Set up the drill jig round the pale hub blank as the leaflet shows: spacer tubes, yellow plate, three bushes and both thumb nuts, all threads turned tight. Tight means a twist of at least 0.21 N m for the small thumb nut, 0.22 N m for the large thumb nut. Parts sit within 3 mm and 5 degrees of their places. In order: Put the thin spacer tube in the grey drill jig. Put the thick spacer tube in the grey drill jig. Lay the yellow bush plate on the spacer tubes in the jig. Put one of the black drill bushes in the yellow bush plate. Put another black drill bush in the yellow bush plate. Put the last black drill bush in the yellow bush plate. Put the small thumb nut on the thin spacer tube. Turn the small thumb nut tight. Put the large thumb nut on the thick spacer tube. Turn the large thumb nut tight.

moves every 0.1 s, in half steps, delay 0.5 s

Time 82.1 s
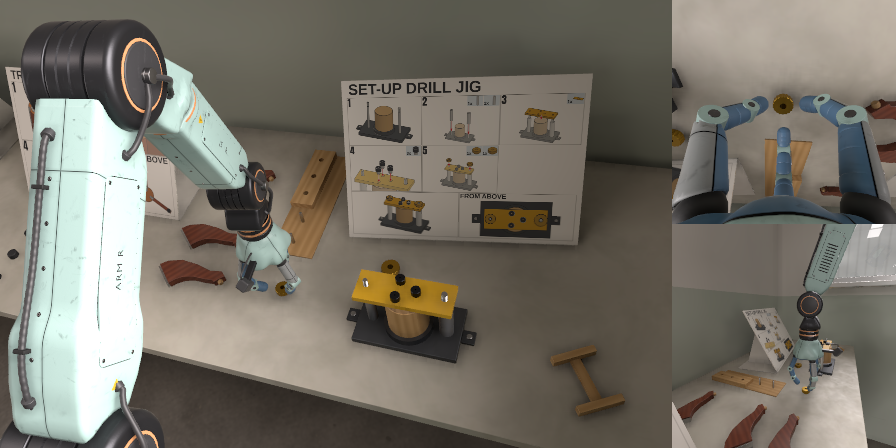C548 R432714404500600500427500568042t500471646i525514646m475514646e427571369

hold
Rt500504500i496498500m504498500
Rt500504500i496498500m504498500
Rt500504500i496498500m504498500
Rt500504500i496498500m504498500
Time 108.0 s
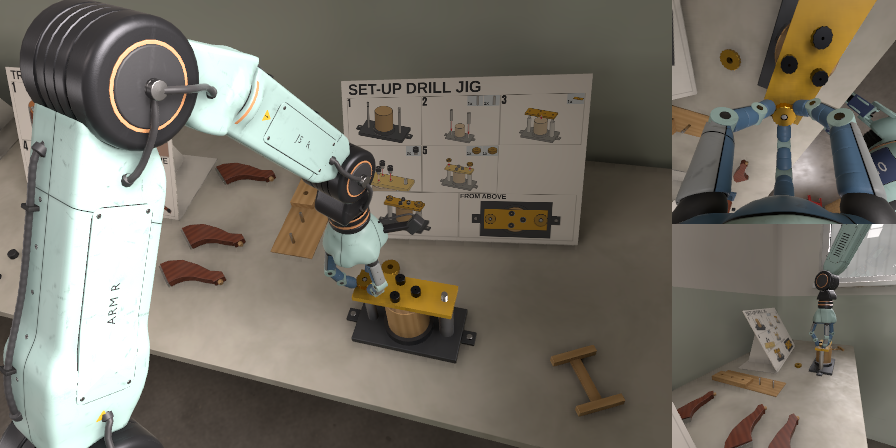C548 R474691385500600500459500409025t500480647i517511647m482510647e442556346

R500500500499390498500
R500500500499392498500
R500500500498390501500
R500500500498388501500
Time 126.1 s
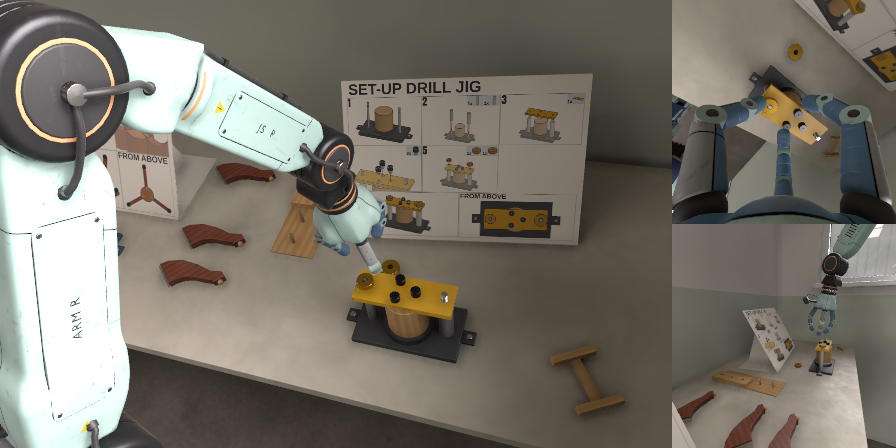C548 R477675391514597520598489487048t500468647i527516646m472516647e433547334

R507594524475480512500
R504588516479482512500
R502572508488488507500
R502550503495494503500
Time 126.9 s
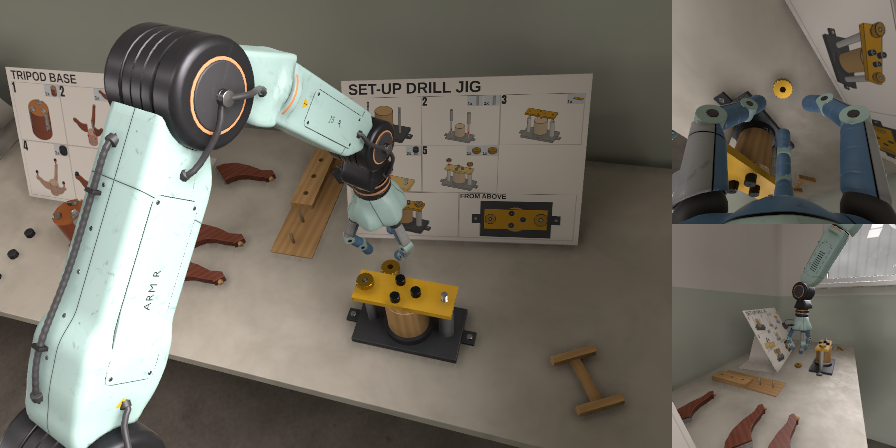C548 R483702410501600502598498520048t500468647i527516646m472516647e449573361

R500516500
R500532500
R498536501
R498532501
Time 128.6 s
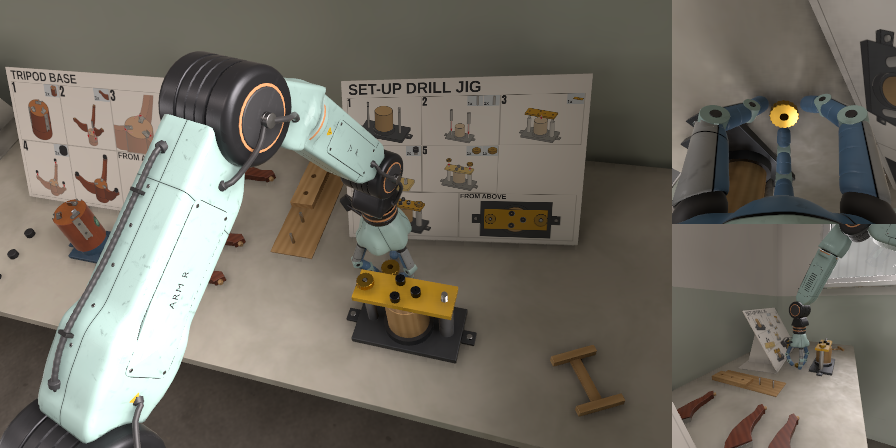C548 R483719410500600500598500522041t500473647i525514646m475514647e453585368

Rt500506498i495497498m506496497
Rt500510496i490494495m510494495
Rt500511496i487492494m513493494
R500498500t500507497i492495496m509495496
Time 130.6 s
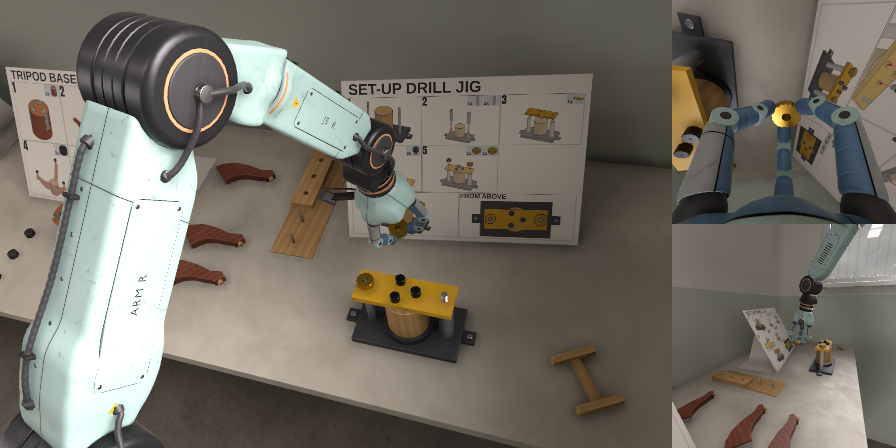C548 R490691410513597519554477581027t500480647i520511646m482511646e446564353

R514484460476418490500
R513486463475418493500
R515488462476418495500
R514490460478418498500
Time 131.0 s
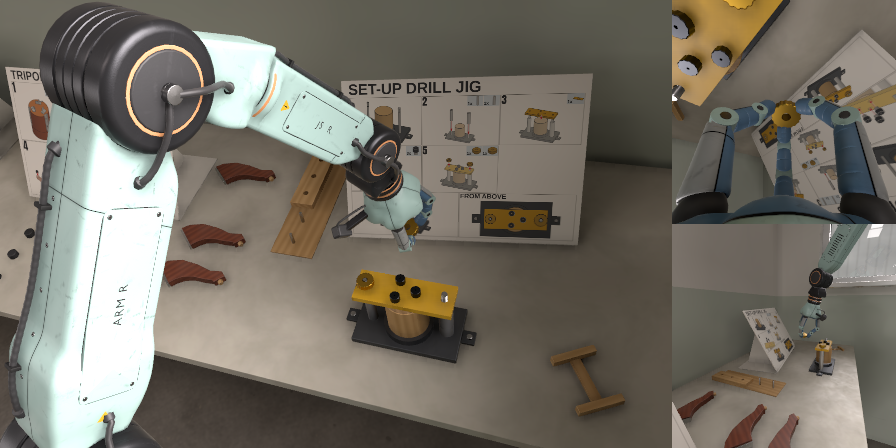C548 R494684403516596522493479598027t500480647i520511646m482511646e445558346

R513492458480416502500i487493494m512494495
R513494458481416504500
R515498457484418504500
R514508460487424505500
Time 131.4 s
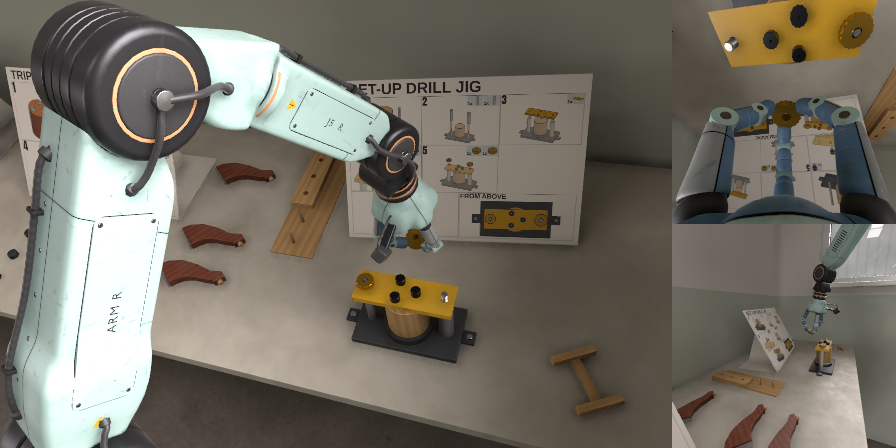C548 R497680394512598514435497576027t500480647i520511646m482511646e446556342

R513516465491432505500
R508524477495454503500
R503526489498474501500
R500516496
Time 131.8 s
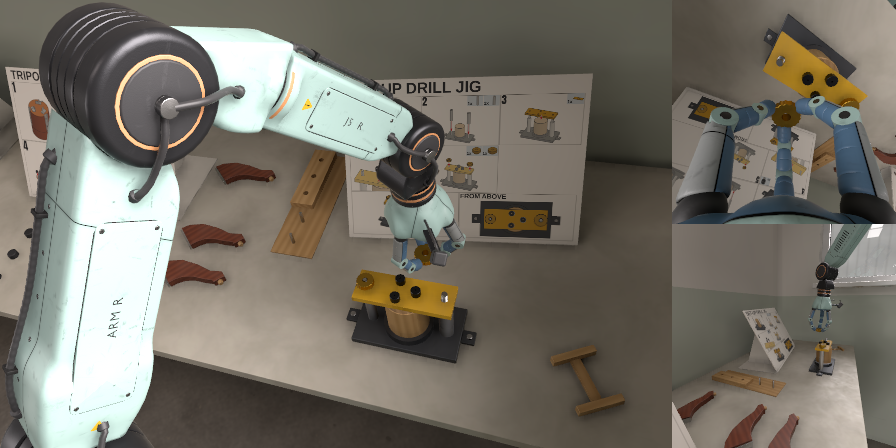C548 R500678385505600506403503522027t500481647i520512646m482511646e448556340

R499506498
R500500500499500498500
hold
R500500500500500500500
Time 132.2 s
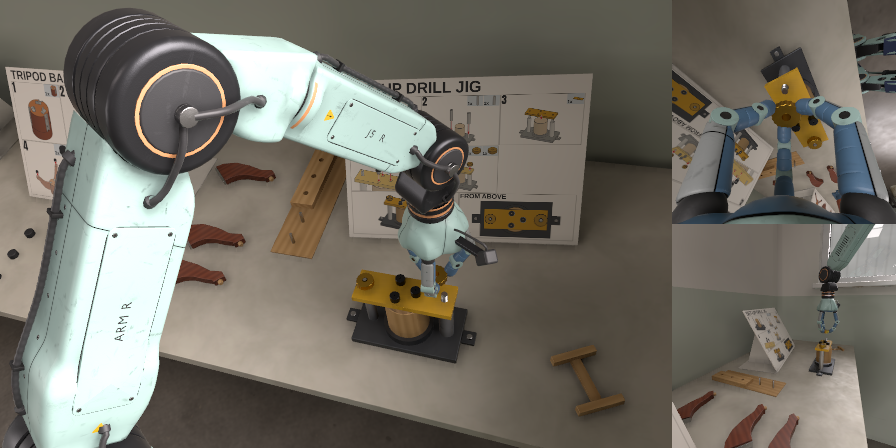C548 R502682377500600500403500474027t500481646i520512646m482511646e452558340

hold
hold
hold
R503502498
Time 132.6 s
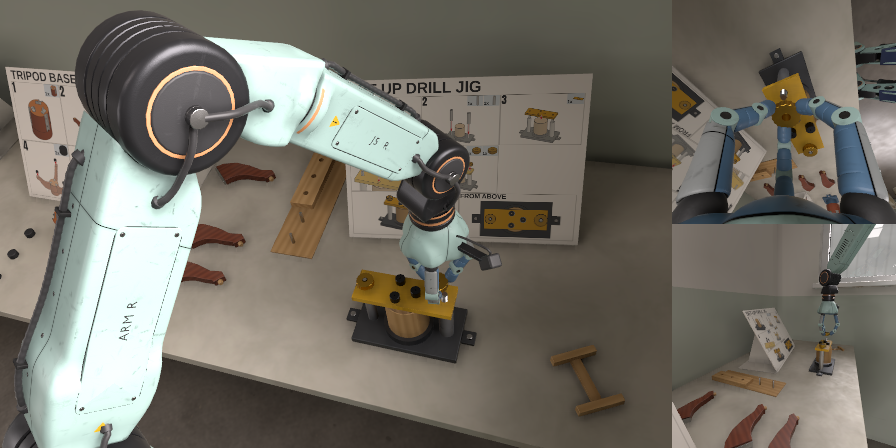C548 R502684377500600500405500469027t500481646i520512646m482511646e453558340

R505504497
R508506498
R508506498
R507506496
R507506496
R505508497
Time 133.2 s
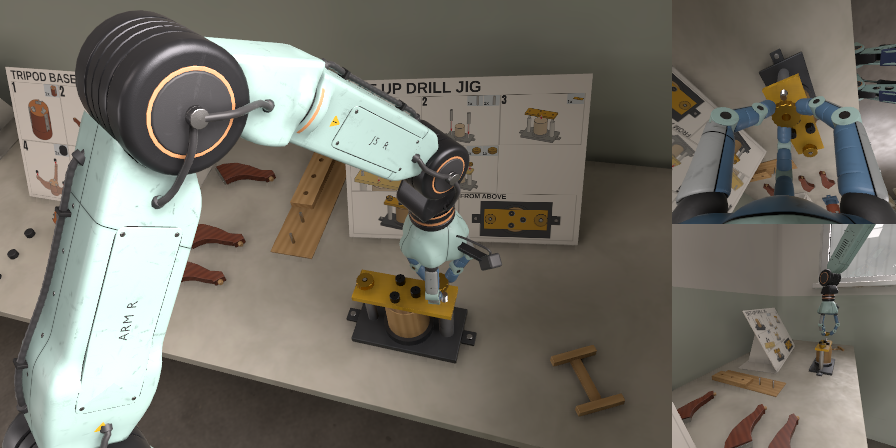C548 R503684377500600500405500469027t500481646i520512646m482511646e453559340

R502510499
R500510500
R498508501i487492494m513495495
R498508501
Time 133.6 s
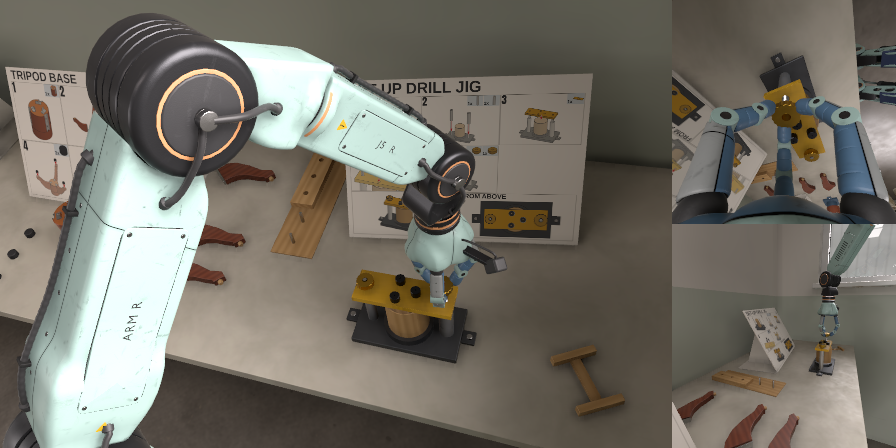C548 R504685376500600500405500469027t500481646i520512646m482511646e454560341

R500508500
R500508500
R500508500
R500506500
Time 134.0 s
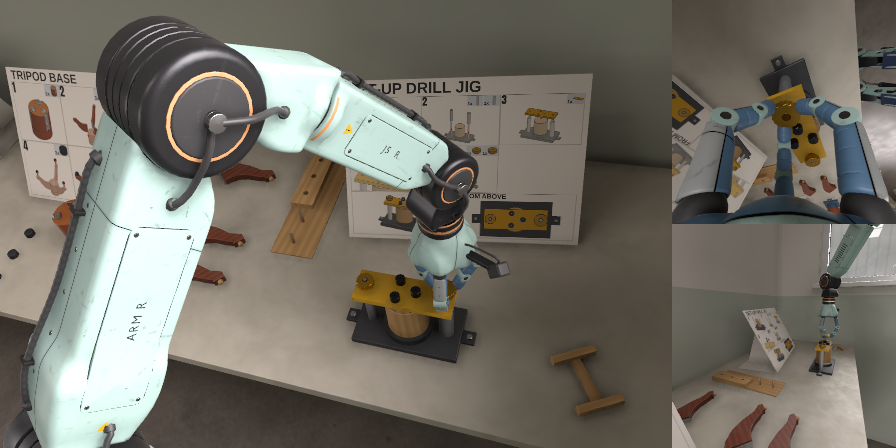C548 R505688375500600500405500469027t500481646i520512646m482511646e456561341

hold
R500500500
hold
hold
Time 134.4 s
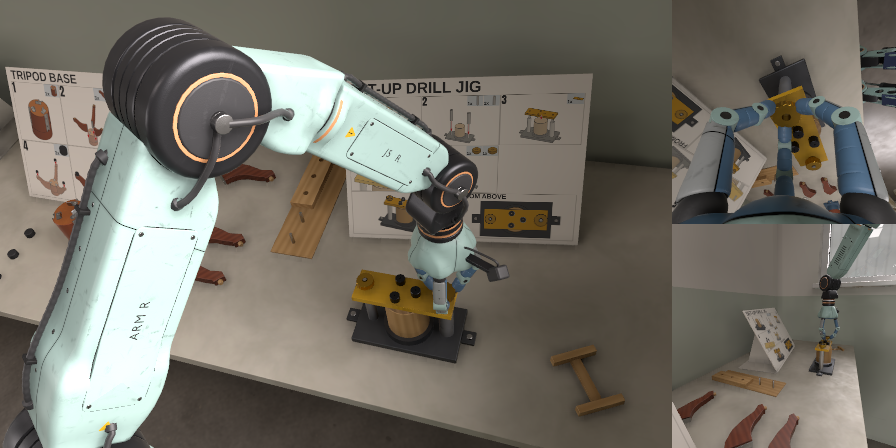C548 R505689376500600500405500469027t500481646i520512646m482512647e456562342

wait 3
R500500500500516500500t501510496i486493493m512493494
R500500500500538500500
R500500500500568500500t501510496i485493493m513493494
R500500500502594499500t501510496
R498500501502606499500t501510495
R498500501501610502500t501510495m512493494
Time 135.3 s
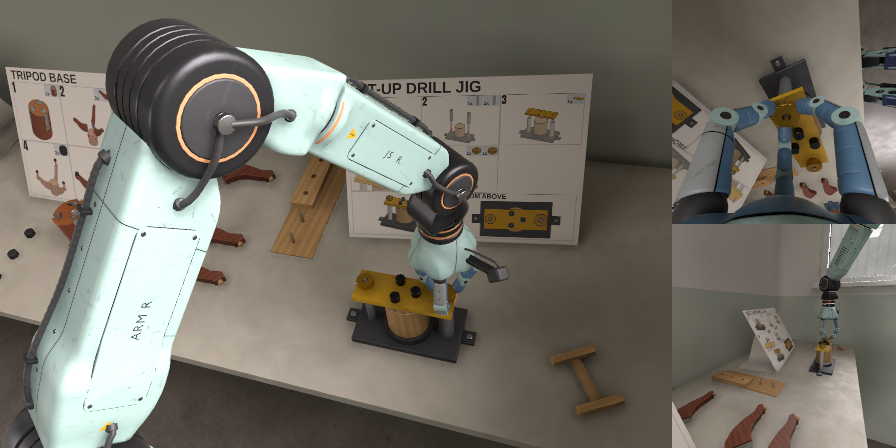C548 R505690376500600500405500469027t500481646i520511646m482511647e457562342

R498500501501610502500
R499500503500610500500
R499500503502610499500
R499500503502610499500
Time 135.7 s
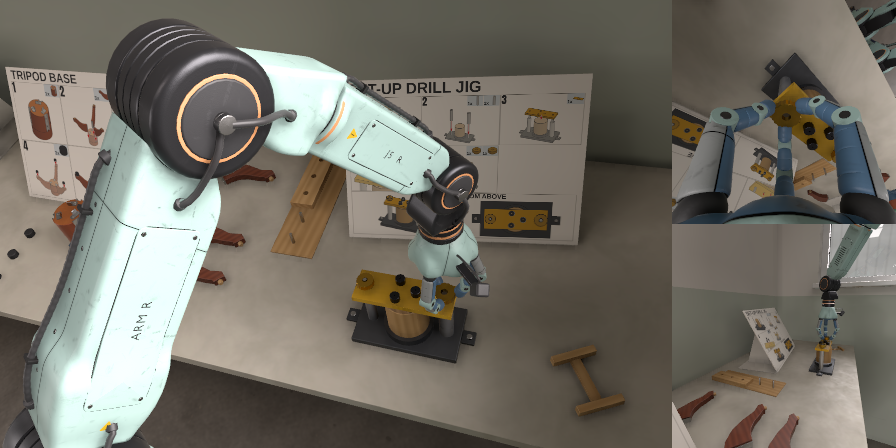C548 R505690375500600500401500517027t500480647i521511646m483511646e457562342

R500500504502608499500
R500500504500608500500
R500500504503610501500t501512495i484495493m511495495
R500500504503610501500
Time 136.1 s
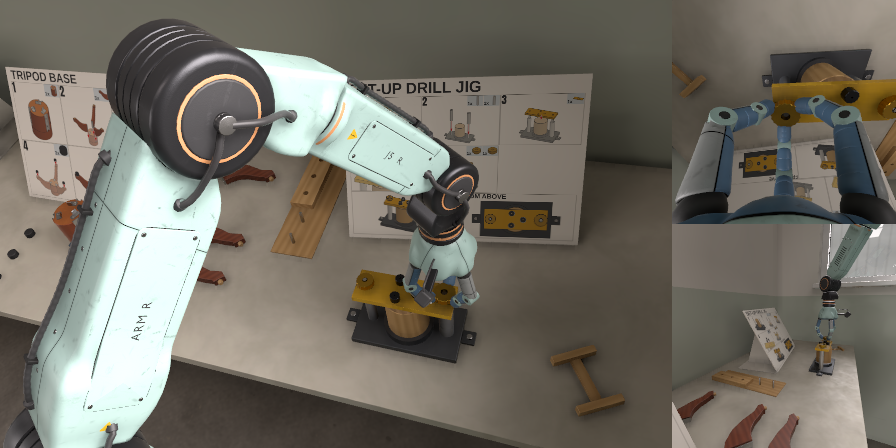C548 R505690375500600500446500584027t500479646i521510646m483510646e457562342

R501500506502610499500
R501500506502608499500
R503500505502610499500
R503500505502610499500
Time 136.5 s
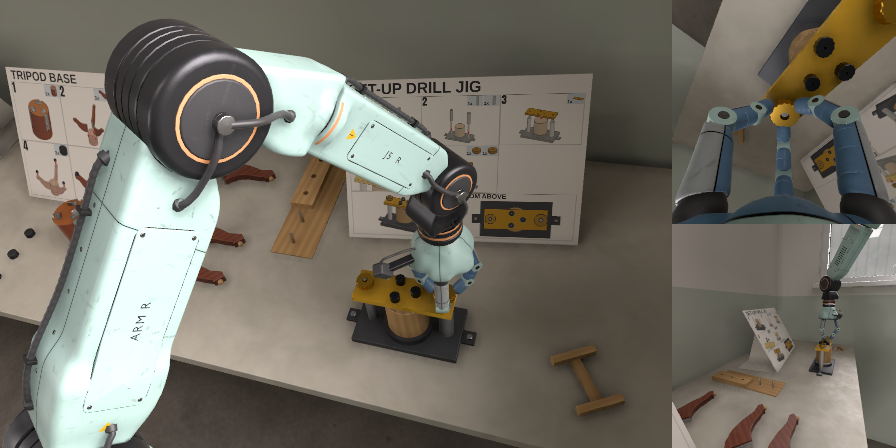C548 R505690375500600499526501597027t500479647i520510646m482510646e457562342

R503500505502608499500
R505500504502610499500t501512495i487493494m514496494
R505500504502610499500
R504500503502610499500
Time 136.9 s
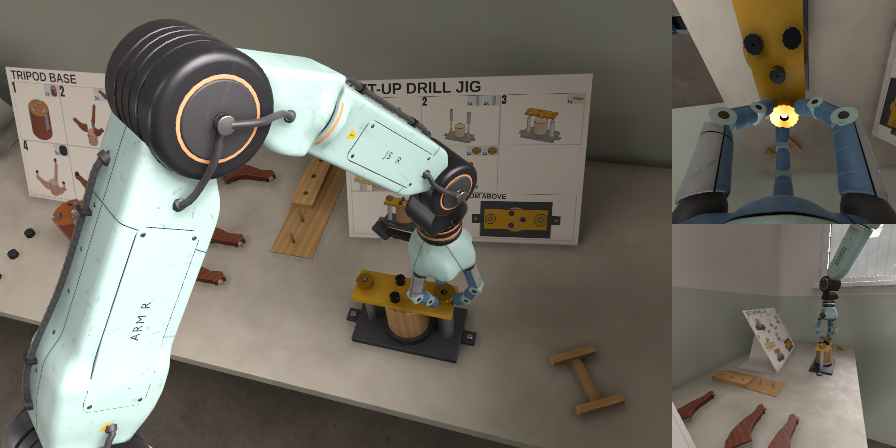C548 R504690375500600499588500547027t500479647i519511645m480509646e457562342

R504500503502608499500
R505500502502608499500
R505500502502610499500t501511496i487491494m515496494
R504500503501610497500
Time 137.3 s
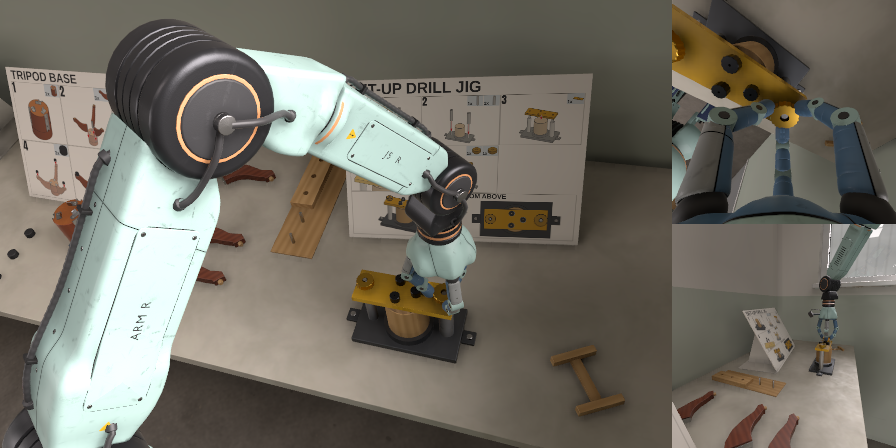C548 R504690375499600499594500466027t500479646i518512645m480509647e457562342

R503500501499610498500
R503500501500606500500
R504500500502590499500
R502500499502572499500
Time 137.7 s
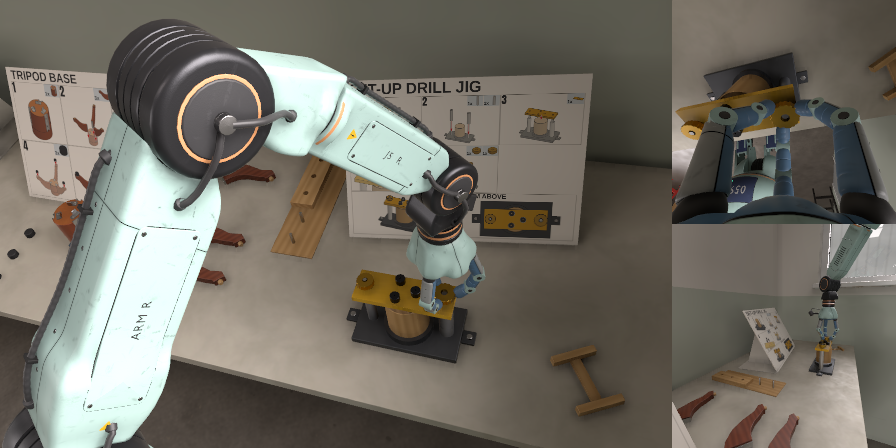C548 R504690375499600500538500408027t500480646i518512646m480510646e457562342

R502500499500540500500
hold
hold
hold
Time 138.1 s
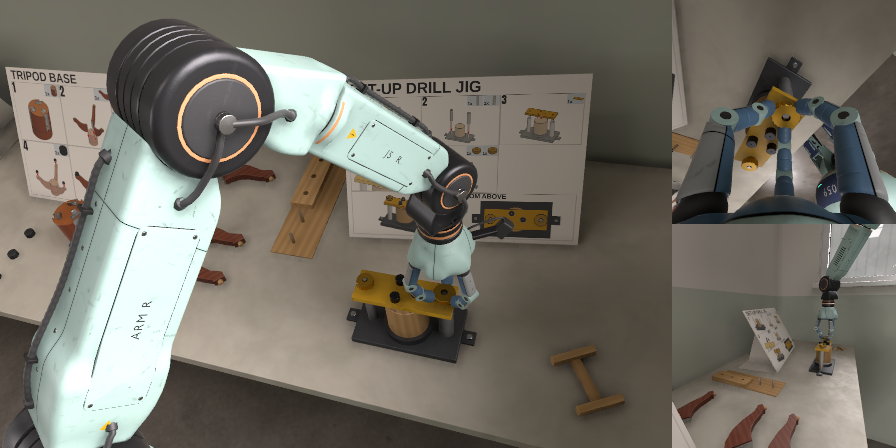C548 R505690376500600500459499409027t500481646i520512646m481512647e457562342

R500500500500496500500t500505498i493496497m507497497
R500498500500492500500t500501500i499500500m501500500
R502496499500480500500t500498500i502501500m498501500
R502496499500462500500t500496500i503502500m497502500
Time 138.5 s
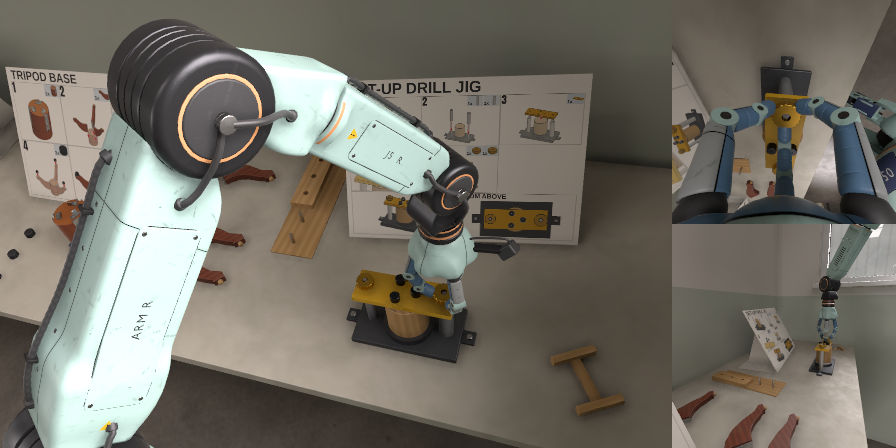C548 R505690376500600500431500428027t500481646i520512646m482512646e457562342

R500494500500432500500t500492499i506502499m495504499
R500496500500404500500t500493500i505502500m496503499
R500498500500392500500i502500500
R500498500500392500500m499500500
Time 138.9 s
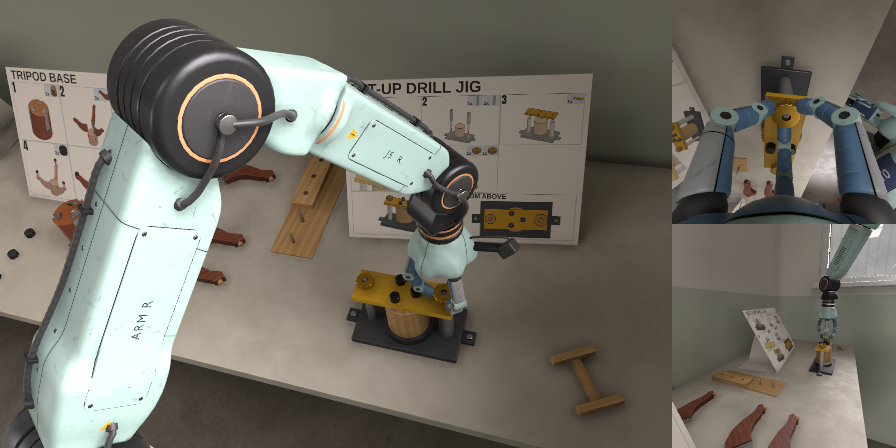C548 R505690376500600500434500425029t500480647i520513647m480512647e457562342

R500498500500390500500
R500500500500390500500
R500500500497392499500
R500500500497390499500
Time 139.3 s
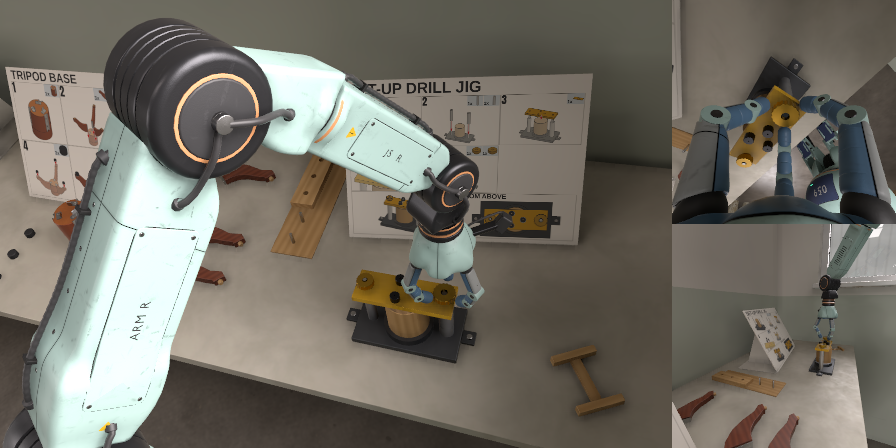C548 R505689376500600500486500401041t500472646i525515646m475515646e456562342

R500500500500390500500
R500500500500390500500
R500500500498390501500
R500500500498390501500
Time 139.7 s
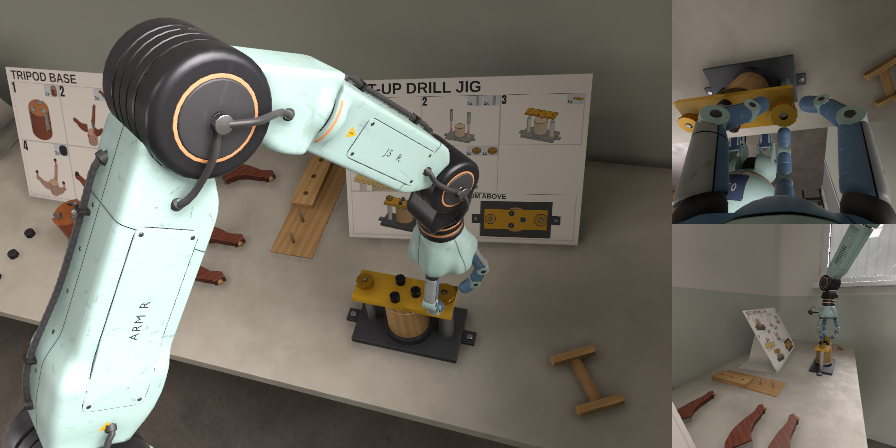C548 R505689376500600500563500423042t500472647i525514646m475515646e456561342

R500500500500390500500
R500500500500390500500
R500500500498390501500
R500500500498390501500
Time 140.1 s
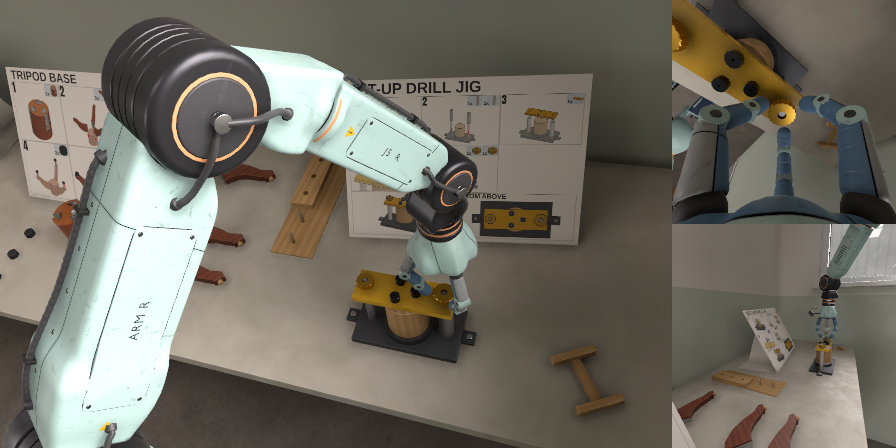C548 R505689376500600500600500495041t500472647i525514646m475515646e456561342

R500500500500390500500
R500500500500392500500
R500500500499392498500
R500500500499390498500
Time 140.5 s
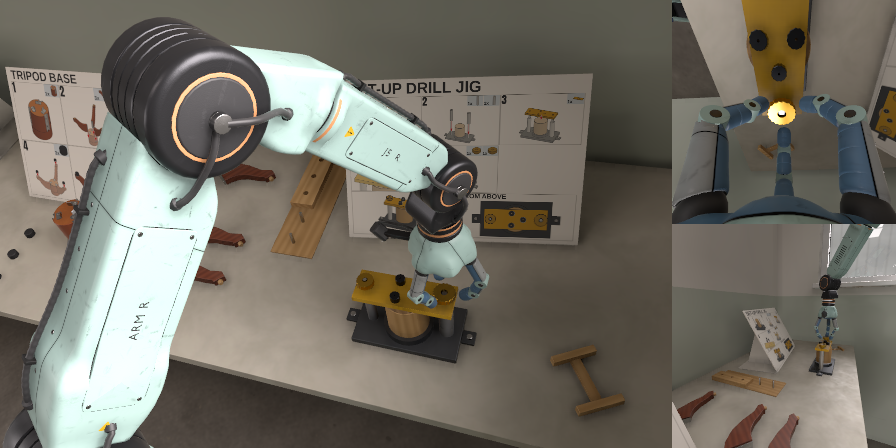C548 R505689376500600500571500571041t500472647i525514646m475515646e456561342

R500500500498390501500
R500500500498390501500
R500500500500390500500
R500500500500390500500
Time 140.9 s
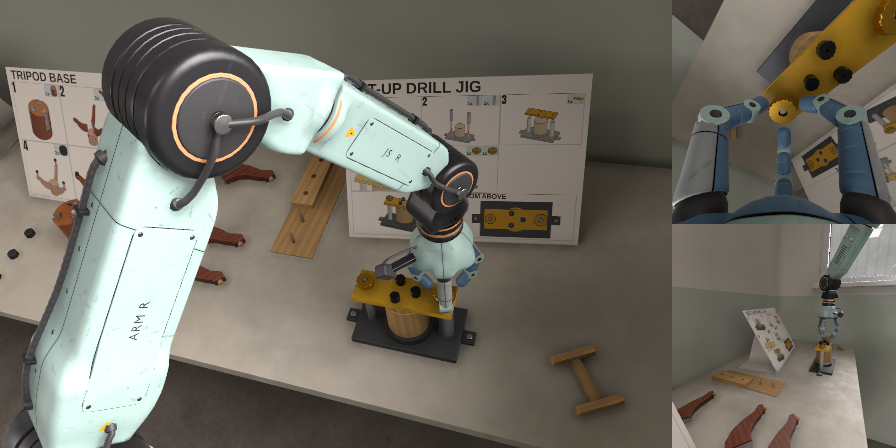C548 R505689376500600500496500600041t500472647i525514646m475515646e456561342

R500502500499390498500
R500504500499394498500
R500504500498408501500
R500504500498428501500
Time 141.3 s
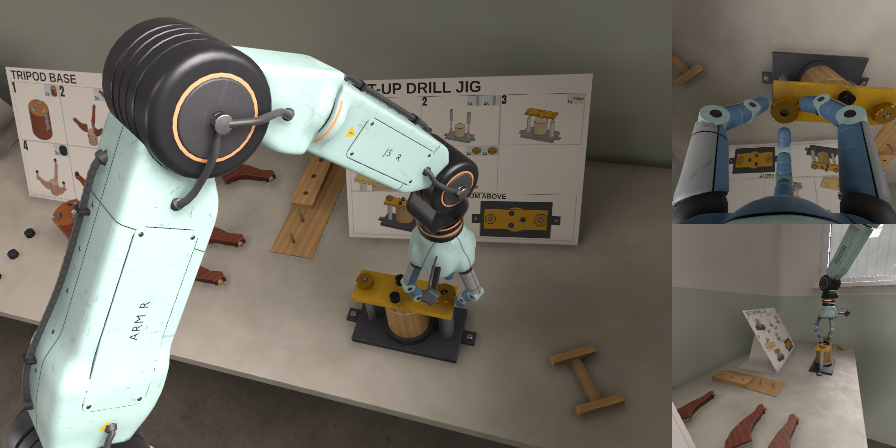C548 R505689376500600500423500564041t500472647i525514646m475515646e456561342

R500504500500460500500
hold
hold
hold
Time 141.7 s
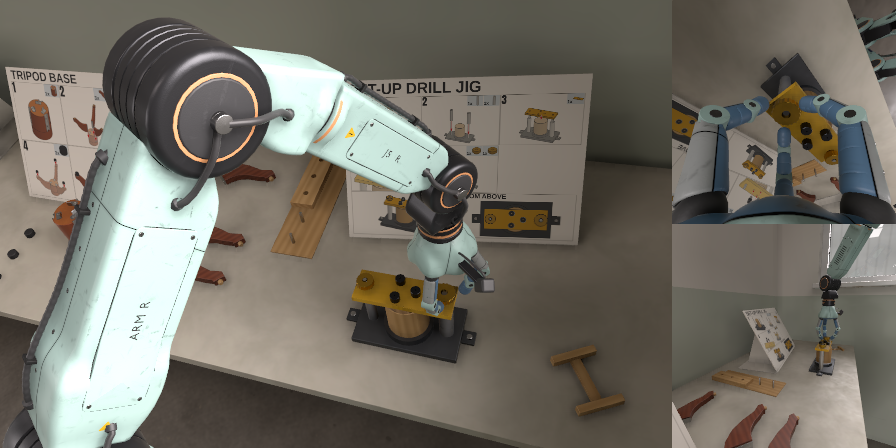C548 R505689376500600500401500489041t500472647i525514646m475515646e456561342

R500500500500502500500t500505500i496498500m504498500
R500500500500504500500
R500500500500506500500t500505500i496498500m504498500
R500500500500508500500t500505500i500501500m504498500
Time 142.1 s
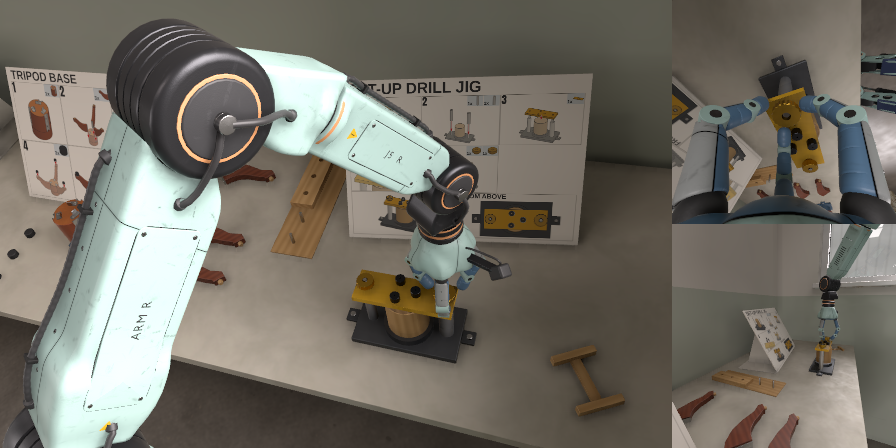C548 R505690376500600500407500464041t500472647i525514646m475515646e457562342

R500500500500516500500t500505500m504498500
R500500500500528500500t500505500m504498500
R500500500500558500500t500501500i498499500m501499500
R500500500502586499500t500504498i494496498m505496498
R499500498502600499500t500508496i490494496m508495496
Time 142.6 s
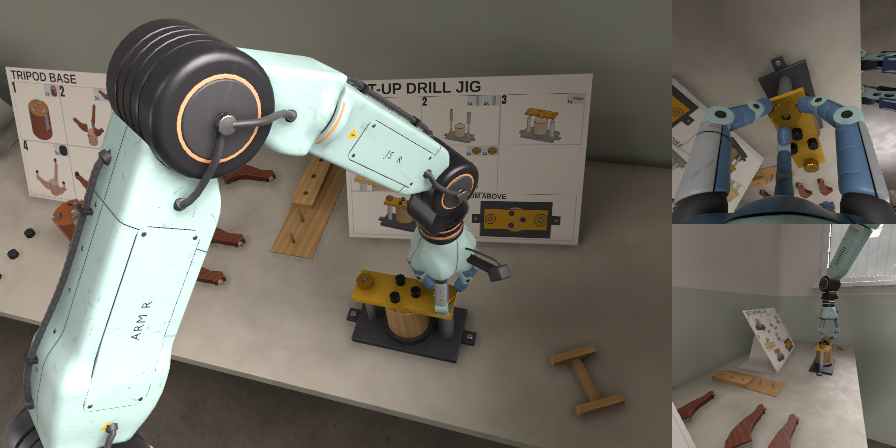C548 R505690376500600500406500467034t500477647i523513647m478513646e457562342

R499500498500602500500t500510495i488493495m510494495
R498500501501604502500t500511495i487493495m510494495
R498500501501604502500t500511495m511494495
R498498501500602500500i487494495m510495495
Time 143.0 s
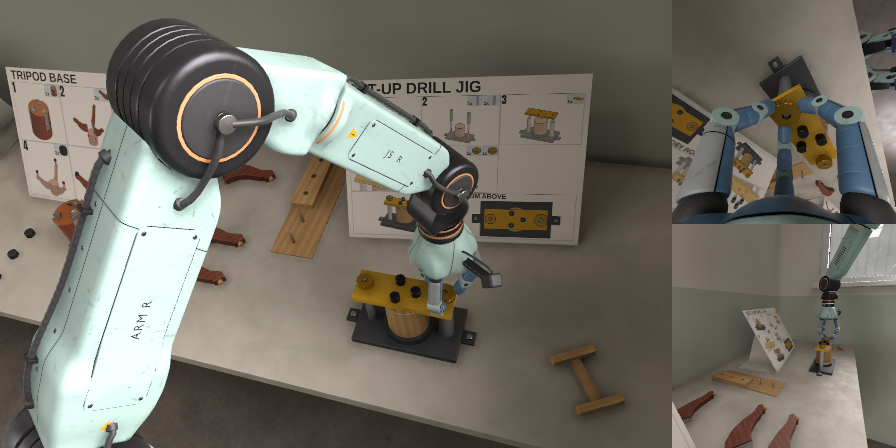C548 R505690376500600500400500492030t500480647i523514647m481512647e457562342

R498498501500602500500
R497500504502602499500
R497500504502604499500
R498498505502602499500
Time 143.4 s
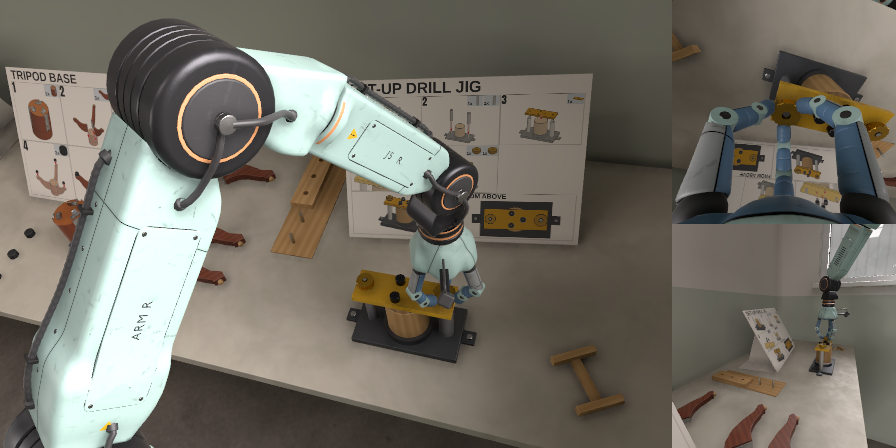C548 R505690375500600500422500563027t500480647i522512646m483509645e457562342

R498498505503602501500
R500500504503602501500
R501500506500602500500i490494495m511498495
R501498506500602500500
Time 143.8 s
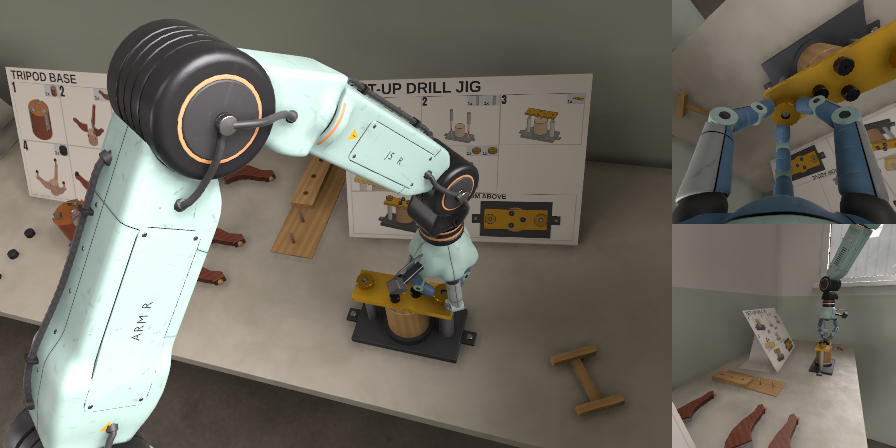C548 R505690375500600500489500599027t500479647i521511646m483509645e457562342

R501498506502602499500
R501498506502602499500
R504498507502602499500i491493495m512497495
R504500507501604497500
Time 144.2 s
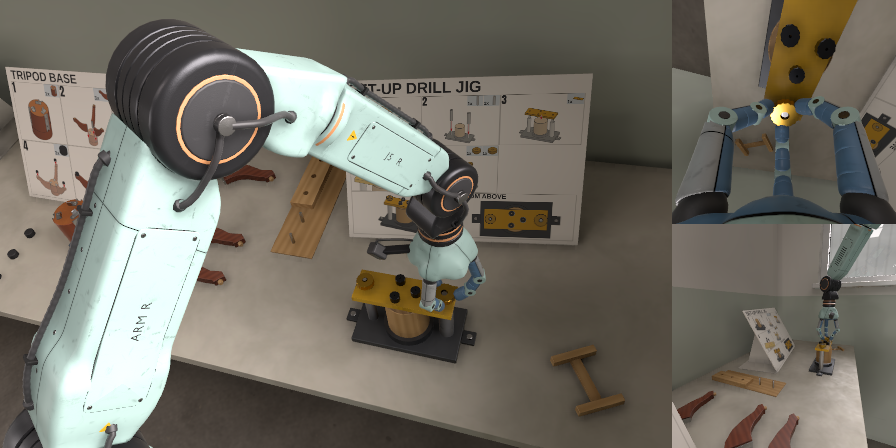C548 R505690375500600500562500578027t500479647i520511646m482508645e457562342

R504498507501602497500
R506498506502602499500i492492496
R507498505503602498500
R506498503501602497500
